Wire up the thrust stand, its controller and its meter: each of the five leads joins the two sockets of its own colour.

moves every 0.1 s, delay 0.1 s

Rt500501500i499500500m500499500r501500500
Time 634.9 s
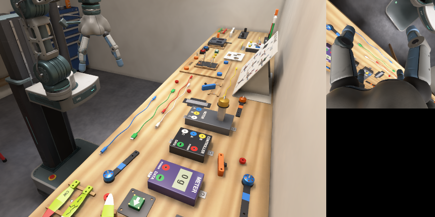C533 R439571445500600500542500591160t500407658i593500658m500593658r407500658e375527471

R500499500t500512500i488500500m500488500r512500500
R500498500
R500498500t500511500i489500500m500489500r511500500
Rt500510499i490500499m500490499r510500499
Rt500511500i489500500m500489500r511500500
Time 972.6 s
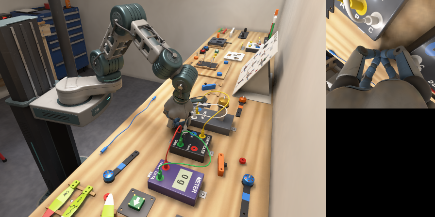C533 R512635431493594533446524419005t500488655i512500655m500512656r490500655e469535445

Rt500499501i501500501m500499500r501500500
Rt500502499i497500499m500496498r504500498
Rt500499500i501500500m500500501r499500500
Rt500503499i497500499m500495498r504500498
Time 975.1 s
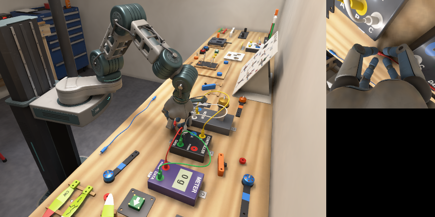C533 R512634430493594533446524419029t500475658i524500657m500523657r476500658e469535445

R499486499i502500500
R498481500
R497479501
R497482500
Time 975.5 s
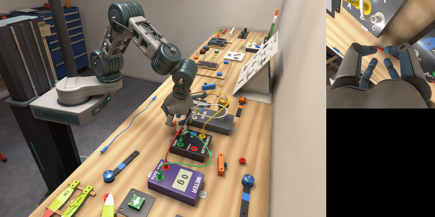C533 R512627430493594533446524419034t500474658i526500657m500526657r474500658e466532446

R497488500
R499494500
hold
R500499500
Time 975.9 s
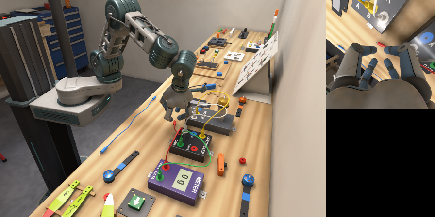C533 R511623430493594533446524419034t500474658i526500657m500526657r474500658e465531446

hold
hold
R500505503501504501500t500501500r501500500
R501511507501508501500t500504498i495500498m500495498r506500497
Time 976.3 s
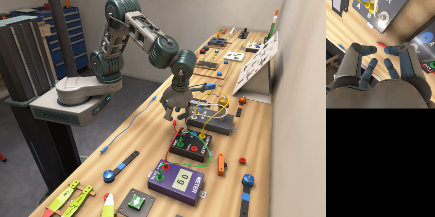C533 R511623430493594534446524420034t500474658i526500657m500526657r474500658e465531446

R501517511502512500500t500501500i499500500m500499500r501500500
R501521513502515500500t500503499i495500499m500495499r505500499
R500520511502512500500i497500499m500497499r503500499
R500516508501507500500
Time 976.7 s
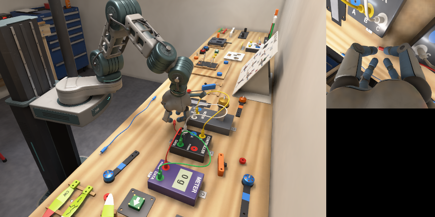C533 R511629435498593537433526430030t500476657i524500657m500524657r477500657e465532446

R500512505t500499501i502500501m500502501r497500501
R500509502t500503501i498500502m500497502r502500502
R500506501m500493502
R500504500t500505500i496500501m500496501
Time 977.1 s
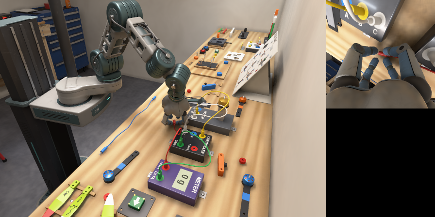C533 R512635437500593538429526435027t500477657i522500657m500523657r478500657e466533446

R500504501t500505500i496500500m500495500r505500500
Rt500501500i499500500m500498499r503500499
Rt500502498i496500498m500495497r505500497
Rm500496498
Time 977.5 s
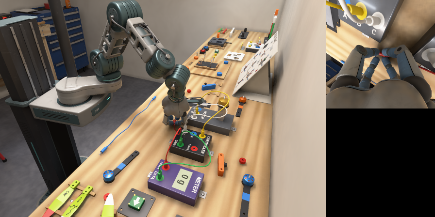C533 R512635437500593537429526435015t500483658i518500657m500517658r483500658e466533446

Rt500501499
Ri497500499
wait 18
R499500501
R499495501
R500489500500501498500
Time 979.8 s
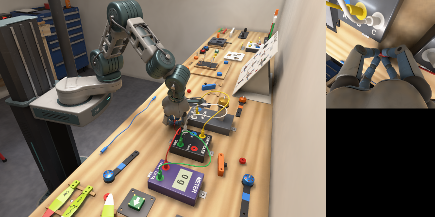C533 R512636437500593537429526435015t500483656i518500657m500517657r486500655e466533446

R501485500499503495500
R502484501497507490500
R504485503496510485500
R506486506496512482500
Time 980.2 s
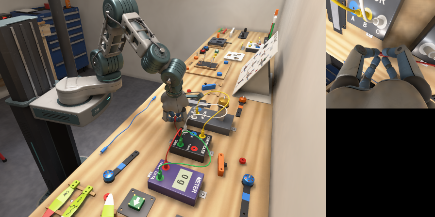C533 R513629437513593534427532439015t500483656i518500657m500517657r486500655e458527452

R508489507496513481500
R510493507496513480500
R511495507496513480500
R511497506496512482500e486499518
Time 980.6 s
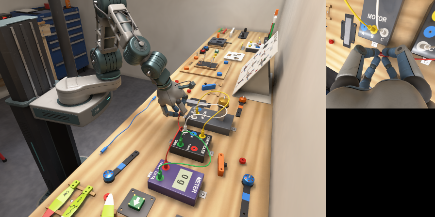C533 R517625440541588524428548449015t500483656i518500657m500517657r486500655e451523460

R510500505497510484500
R507505504498506490500
R505509500500503496500
R504508498500501499500
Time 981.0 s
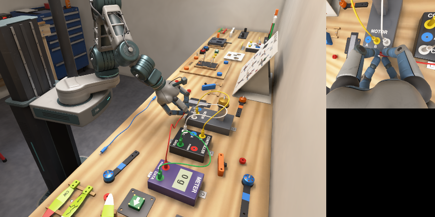C533 R521625442563577513434561457015t500483656i518500657m500517657r486500655e447523464

R502505499
R501503499t500499500i498500499m500498499r498500501
R501501499501499499500t500498501i500500499m500501500r496500502
R500501499505496498500t500497501i501500500m500503500r494500502
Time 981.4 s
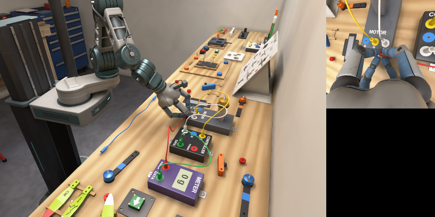C533 R523627441564576513434562458015t500483656i519500657m500517657r486500655e449525462

R499502497509493496500i501500501r495500502
R499502495514490494500i501500501m500503501
R499503494518487493500
R499503494519485492500
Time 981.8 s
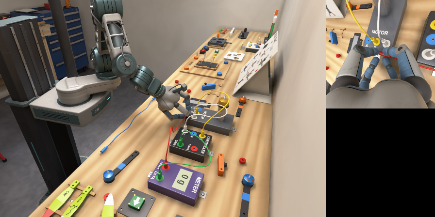C533 R523627440566568531444573461020t500480657i521500658m500520657r481500657e452530444

R498503495519485491500
R498501496516488493500
R498501496511492495500
R499501499506496497500
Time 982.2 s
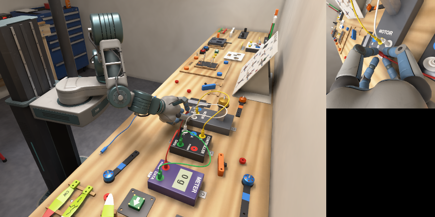C533 R522628439564552557457585470021t500480657i521500658m500520658r480500658e454541425

hold
hold
Rm500500499
hold
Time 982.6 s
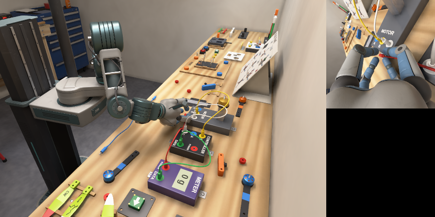C533 R522628439563547562461588473021t500480657i521500658m500521658r480500658e455544420

hold
hold
Rt500503500i496500500m500497500r504500500
Rt500504500i494500499m500496500r505500500
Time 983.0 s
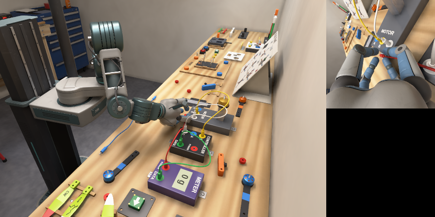C533 R522628439563547562461588473021t500480657i521500658m500521657r480500658e455544420

Rt500504501i494500500r505500500
Rt500505500i494500500m500495500r505500500
Rt500505500m500495500r504500500
Rm500495500
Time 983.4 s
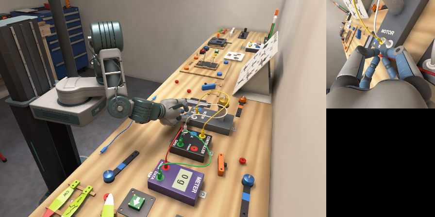C533 R522628439563547561461588473014t500485658i515500658m500517657r485500658e455544420

Rt500502499i496500498m500497498r503500498
Rt500501500i498500499m500496499r501500500
Ri498500499m500495499
R500501500i498500499
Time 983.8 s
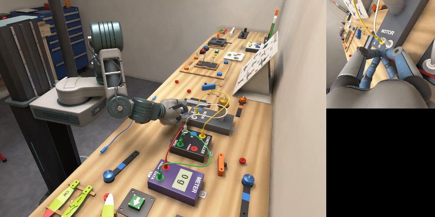C533 R522628439563547562461588473008t500488657i513500658m500515658r488500657e455544420

R500501501m500495499
R500501501i497500499m500495499
R500501501
R500501501m500495498
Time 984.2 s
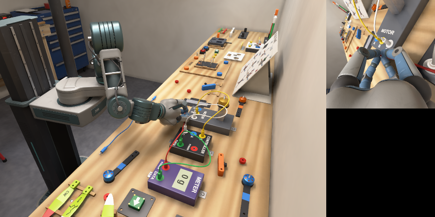C533 R522628439563547562461588473007t500488658i513500658m500513658r488500658e455544420

hold
Ri497500498m500495497
Ri496500498m500494497
hold
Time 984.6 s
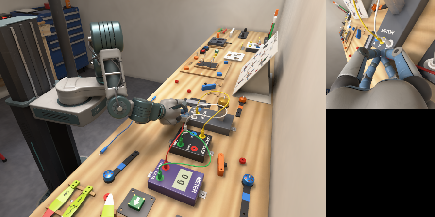C533 R522628439564547561461588473006t500488658i513500658m500513658r488500658e455544420

R500500501
R499497501
R498493501i496500498
R498491500
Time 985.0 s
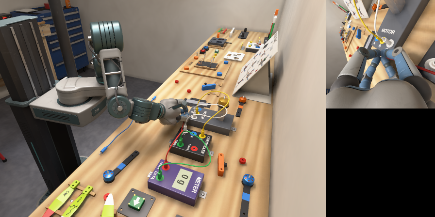C533 R522628440563547562461588473006t500488658i513500658m500513658r488500658e455544421

R498491501m500493496
R498493501
R498495501i495500498
R499497500
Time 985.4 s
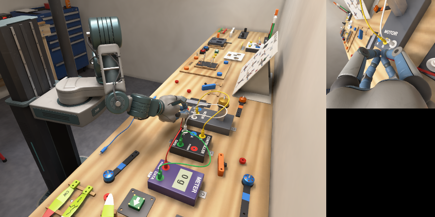C533 R521624440563547561461588473006t500488658i512500658m500513658r488500658e454541423

hold
hold
R495500501500498503500
R489500501500496508500m500492497
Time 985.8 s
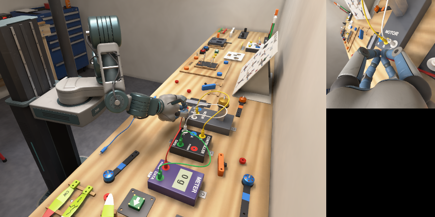C533 R520624440563547562460588473006t500488658i512500658m500513658r488500658e454540423

R481500501500493513500m500492496
R475501502499491517500
R473503501499490519500
R472506499499489520500
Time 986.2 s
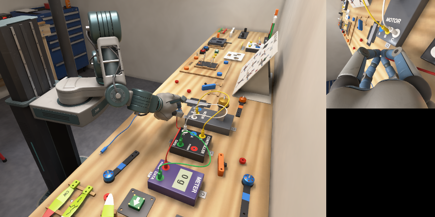C533 R511624441545559567446578468006t500488658i512500658m500512658r487500658e454536426

R473508496499490520500
R474509496498490520500i495500497
R476510497497491518500
R479511497497492516500m500492495e509506505
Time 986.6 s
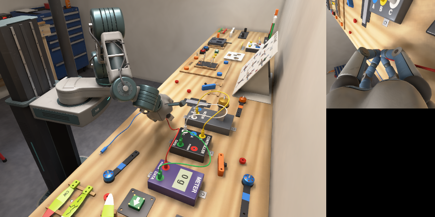C533 R500628440520568570433562459006t500488658i512500658m500512658r487500658e456535426

R486510498499495511500
R494510499499497505500
R498511499i495500498m500491496
R499510500t500495499i501500498m500498496r495500499
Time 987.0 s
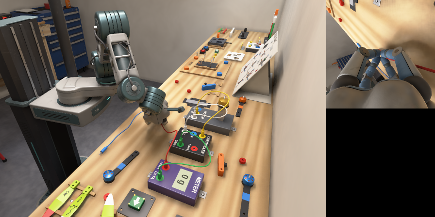C533 R493632439503572570428550452005t500488658i512500657m500512657r487500658e459538427

R500507500t500487499i512500498m500508496r487500499
R500504500i514500498m500510496
Rt500491500i515500499m500511498
Ri511500501m500508501
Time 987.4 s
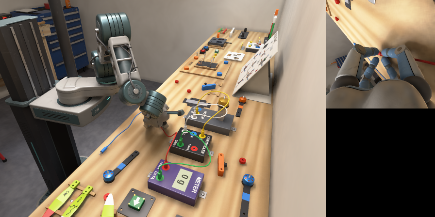C533 R493635439502572569428549451020t500478657i518500655m500517654r479500657e460539426

R501499500i510500503m500506503
R501498500i509500504m500506504
R500495501i509500505m500506505
R499492500
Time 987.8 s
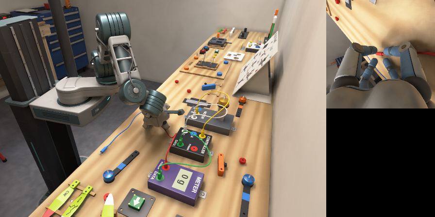C533 R493634439502572569428549451031t500474657i525500655m500524655r475500657e459538427

R497489498i505500503m500502502
R495488496i498500501m500499500
R495489495i495500499m500498499
R496493496
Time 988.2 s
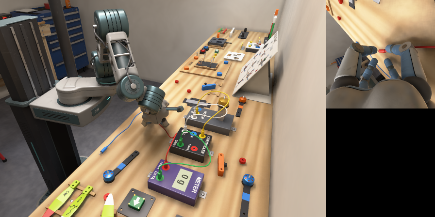C533 R491630438502572569428549451034t500474657i530500659m500527658r475500657e457536427

R498497498
R499499499
Ri499500500
R500500500
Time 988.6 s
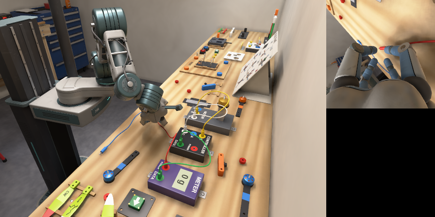C533 R491628437502572569428549451033t500474657i527500657m500526658r475500657e457535427

R500500501500499500500m500499500
R502501503501493500500t500503499i495500498m500494498r505500498
R504504506502486501500t500499500i499500500m500499500r499500500
R506507510502479501500t500502499i495500498m500495498r504500498
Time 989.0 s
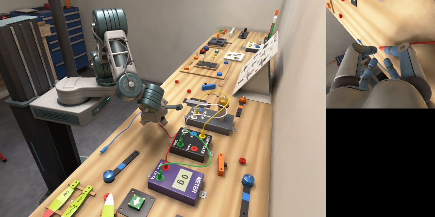C533 R491629438497571570432550447029t500476657i524500657m500524657r476500656e460537426

R506509513502476501500t500504498i493500497m500493497r507500497
R503509513502482500500t500505498
R500510510501491500500
R498508506r502500500
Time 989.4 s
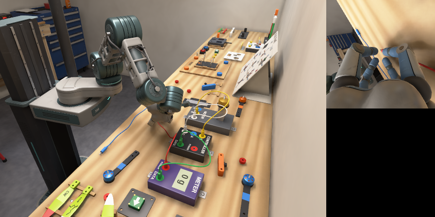C533 R492633443477569568449551431019t500479655i518500654m500518654r482500654e469542427

R499506503t500496502i505500503m500504503r495500503
R500505500t500499501i500500501m500500501r499500501
R500503500t500506502i502500503m500502503r498500503
R500502500i505500502m500502502
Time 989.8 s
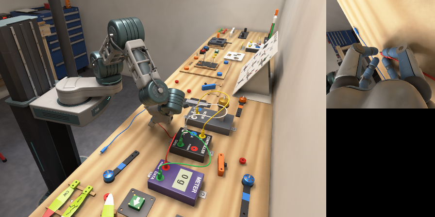C533 R492635444476569568450551430022t500477656i519500655m500519656r481500655e469543427

Rt500503501m500504502r501500502
Rt500502501r503500501
Rt500501500i505500502r504500500
Rt500503499i500500501m500499500r503500499
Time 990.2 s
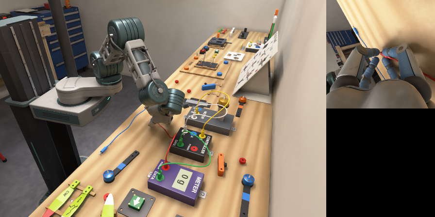C533 R492635444476569568450551430015t500484658i519500655m500518656r482500657e469543428

Rt500505497i496500499m500494498r506500496
Ri495500498r506500496
hold
Rm500495498r502500499
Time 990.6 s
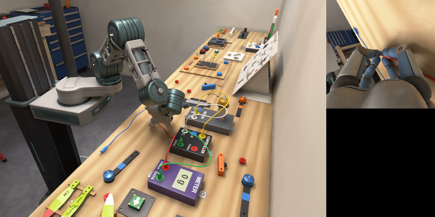C533 R492635444476569568450551430009t500488655i518500655m500517656r487500654e469543428

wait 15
R500498500
R500494500
R502489500499502500500m500494497r502500499
R504486500498506499500
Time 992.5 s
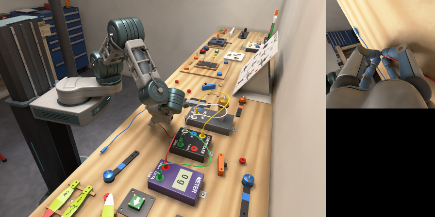C533 R492634444476570568449551430009t500488655i518500655m500517656r487500654e468541428

R509486500496513498500
R515487500494520497500
R519489499493525496500e480484520
R520490497493527495500
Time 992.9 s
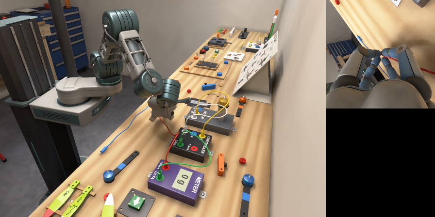C533 R496629444490574566438548437009t500488655i518500655m500517656r488500654e464536431

R520491496494528494500t500501500
R520492494496528494500
R520493494497528493500
R521494495498528493500t500498501i500500501m500499500r497500501
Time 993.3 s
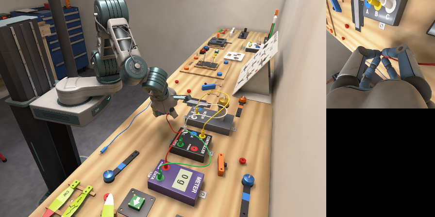C533 R507624442526579555420550467009t500489655i518500655m500517656r488500654e454528442

R521495495500528492500
R522496496502528491500i499500500
R521497496503527491500t500502499i494500498m500494498r503500499
R519499497503523491500i494500497m500494497
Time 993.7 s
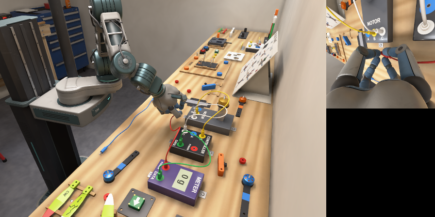C533 R516622439552575541419558498011t500487656i520500657m500517656r485500655e450526447

R514504498502516493500t500503498i493500497m500494497r504500498
R509509499501509496500t500502499r503500499
R505510499501504499500m500495498
R502508500t500499501i498500499m500499500r499500501
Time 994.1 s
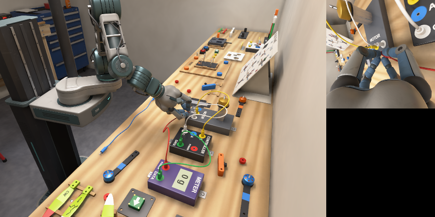C533 R523624438568568528427565520007t500489655i519500656m500515655r488500654e450527448

R500505500t500497501m500500501r497500501
R500502500t500495502i499500501m500501501r495500502
R500501499500500499500t500494501i500500501m500502501r495500502
R499502499501500498500t500495501i500500501m500502501r496500502
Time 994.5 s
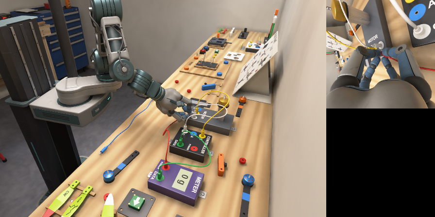C533 R524626438568568528427565521011t500486656i519500656m500517657r486500655e451527447

R498503498503499496500m500503501
R498504497504499495500i500500501
R498505497503499495500
R498504498502499497500m500503501
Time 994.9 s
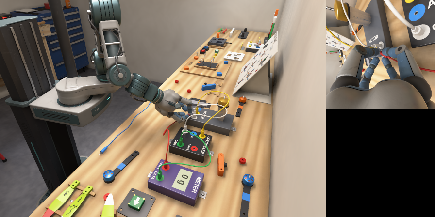C533 R523626437572563530431569522017t500482657i519500657m500518657r482500657e451529442

R499503499502499499500
Ri499500500
hold
R500501501500500500500i498500499
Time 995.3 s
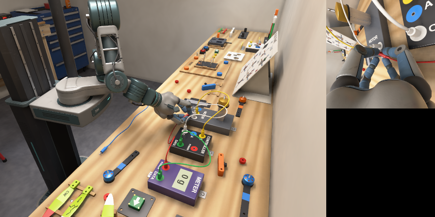C533 R523627436573560532433570523020t500482657i520500658m500520658r482500657e451531438

R500501501m500499500
hold
Ri498500499
Ri498500499m500498500
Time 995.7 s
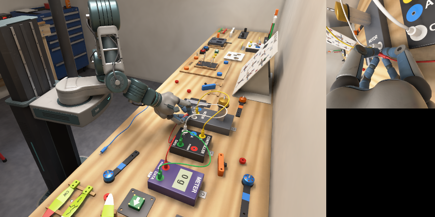C533 R523627437573560532433570523020t500482657i519500658m500521658r482500657e451531438

hold
Ri498500499m500497499
hold
R500500500
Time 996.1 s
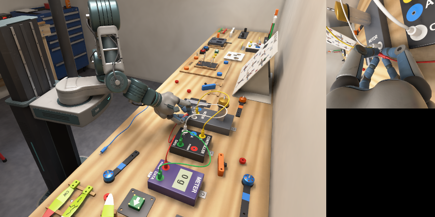C533 R523627437573560532433570523020t500482657i519500658m500521659r482500657e451531438

Rm500497498
Rm500496498
hold
hold
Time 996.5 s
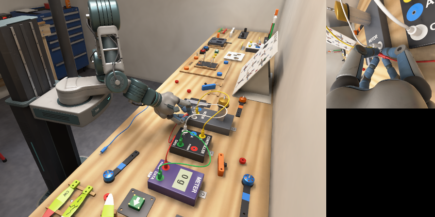C533 R523627437573560533432570523019t500482657i519500658m500520658r482500657e451531438

hold
Rt500504500i499500499m500498499r504500500
Ri499500500m500499500
R500499500t500504500r504500500
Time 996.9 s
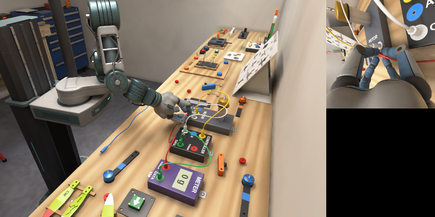C533 R523627437573560532433570523017t500484657i520500658m500520658r484500657e451531438

Rt500500499i497500499m500497499r501500499
Rt500502498i492500496m500492496r505500497
Rt500505497i488500494m500487494r509500495
Rt500507497i486500493m500485493r511500494
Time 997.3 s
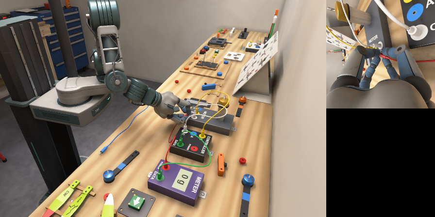C533 R523627437573560532433570523014t500486656i518500657m500519657r487500656e451531438

hold
Rr507500496
Rt500503498
hold
R500499500
hold
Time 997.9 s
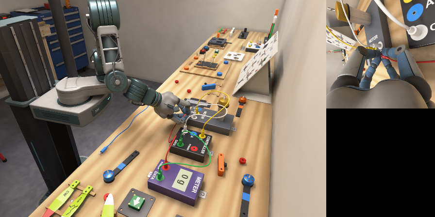C533 R523627437573560532433570523010t500489655i518500657m500518657r490500654e451531438

R499498500
R498496499
R497492498
R496486497498498499500
